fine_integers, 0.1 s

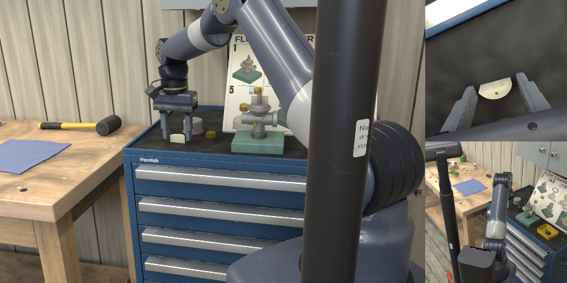R 658 91 21, 1 -1 -100, 66 75 0, 56. Base. Camera -320 378 366, 87 -35 -34, -38 -93 -2
65784,9063,2136,11011,29327,-73,5615,0,0,0

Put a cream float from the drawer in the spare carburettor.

65793,9065,2155,11075,29304,-79,5615,-2,-2,0
